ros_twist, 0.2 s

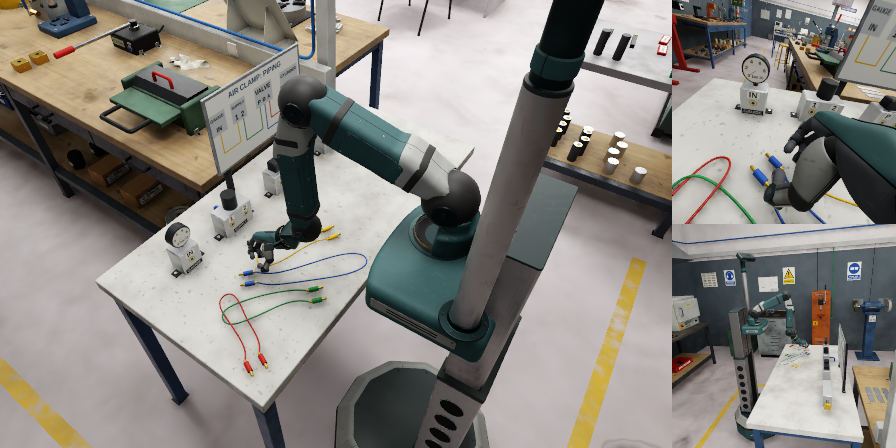R 518 119 81, 15 45 -88, 92 -39 -4, 16, tips 17 25 106, 17 68 108, 6 43 75. Base. Camera -120 683 1105, 38 -58 -72, -84 -55 0

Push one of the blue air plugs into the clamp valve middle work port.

twist: {linear: {x: 0.012, y: 0.065, z: -0.135}, angular: {x: 0.01, y: 0.00, z: 0.16}}
gripper: {position: 0.016}
thumb: {thumb_x: 0.000, thumb_y: 0.000, thumb_z: 0.000}
index: {index_x: 0.000, index_y: 0.000, index_z: 0.000}
middle: {middle_x: 0.000, middle_y: 0.000, middle_z: 0.000}
cmd_vel: {linear: {x: -0.002, y: 0.000}, angular: {z: 0.00}}
